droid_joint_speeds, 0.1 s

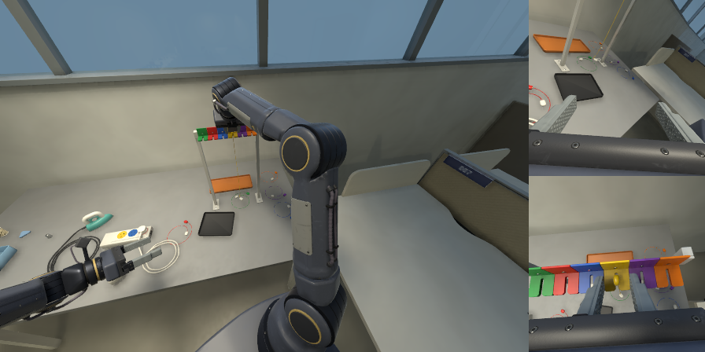R joints -14 27 -13 61 149 -60 28, 649 -316 483, 56 -24 -79, -39 -92 0, 34. L joints 8 39 -9 103 66 67 64, 486 96 253, 16 -94 -32, -86 -29 42, 110. Torso joints 533. Camera 42 -48 814, 61 -43 -66, -57 -82 0

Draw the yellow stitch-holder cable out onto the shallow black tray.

[0.02, 0.02, 0.00, 0.00, 0.00, 0.03, 0.00, 0.69, 0.00, 0.00, 0.00, 0.00, 0.00, 0.00, 0.00, 0.00, 0.000]
